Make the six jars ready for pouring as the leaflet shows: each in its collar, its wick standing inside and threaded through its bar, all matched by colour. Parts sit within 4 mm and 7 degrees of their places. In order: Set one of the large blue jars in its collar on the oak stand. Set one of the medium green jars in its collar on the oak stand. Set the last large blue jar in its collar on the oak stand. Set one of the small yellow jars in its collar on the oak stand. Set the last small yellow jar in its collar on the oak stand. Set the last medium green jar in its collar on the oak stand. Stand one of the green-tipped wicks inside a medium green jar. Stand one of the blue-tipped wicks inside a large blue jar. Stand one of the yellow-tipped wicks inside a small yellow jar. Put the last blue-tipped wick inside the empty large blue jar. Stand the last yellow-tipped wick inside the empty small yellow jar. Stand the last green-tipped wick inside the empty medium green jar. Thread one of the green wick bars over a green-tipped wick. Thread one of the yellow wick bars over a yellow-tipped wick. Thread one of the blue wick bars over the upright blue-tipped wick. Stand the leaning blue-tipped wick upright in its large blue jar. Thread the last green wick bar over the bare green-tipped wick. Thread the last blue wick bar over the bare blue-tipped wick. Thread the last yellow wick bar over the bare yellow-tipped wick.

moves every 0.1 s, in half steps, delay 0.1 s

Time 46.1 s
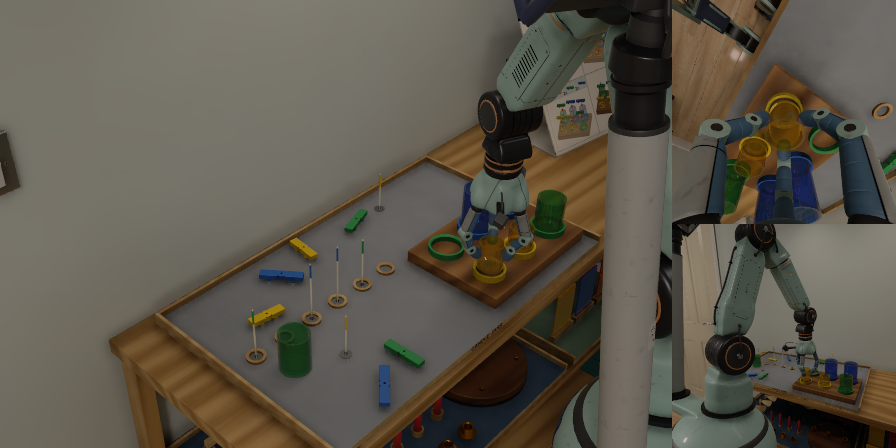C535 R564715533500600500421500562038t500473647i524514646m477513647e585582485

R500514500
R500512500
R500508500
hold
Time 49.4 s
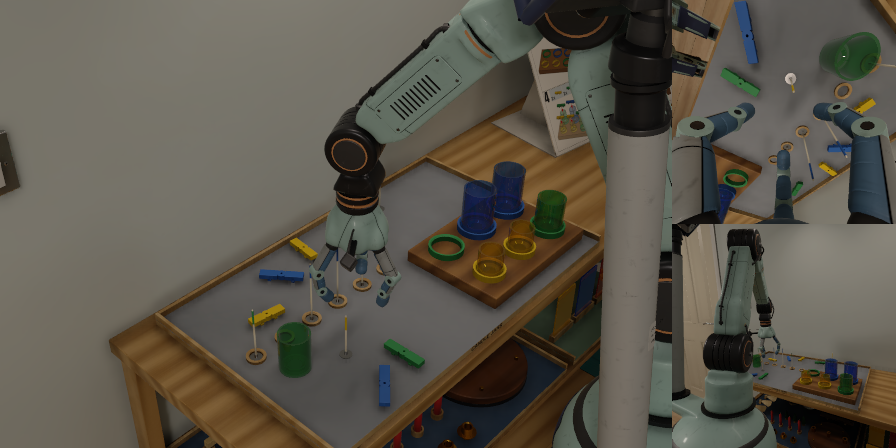C535 R504707497501600501421500562075t500454647i539523646m460522647e566587477

R415512448
R438514460
R460516475
R478514488
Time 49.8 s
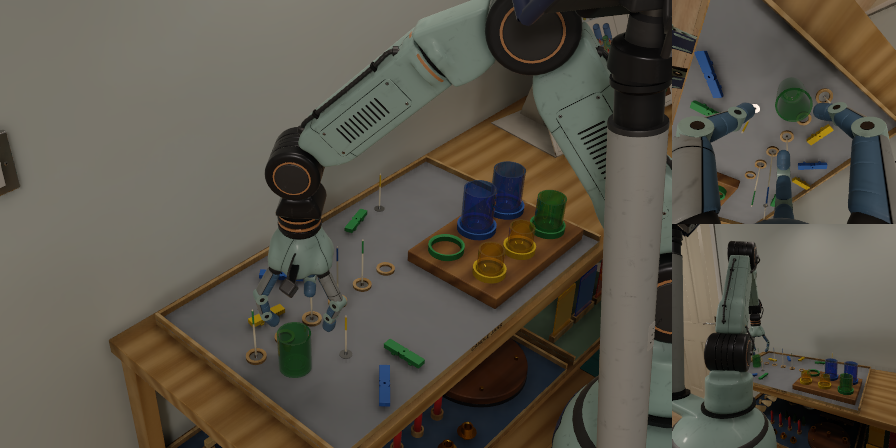C535 R486709485501600501421500562075t500454647i539523646m460522647e554593475

R492510494
R497506497
hold
hold
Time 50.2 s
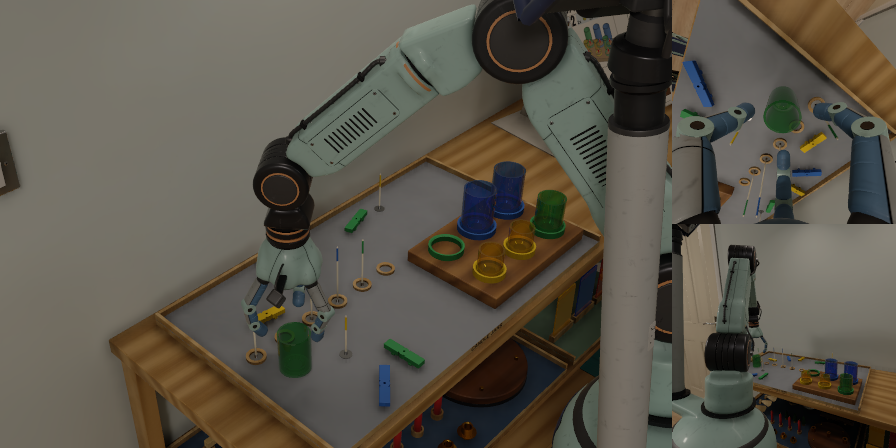C535 R483711484500600500421500562075t500454647i539523646m460522647e551595475

hold
hold
R501514499t500505500i496497500m505498500
R503530497
R503532497t500505500i496497500
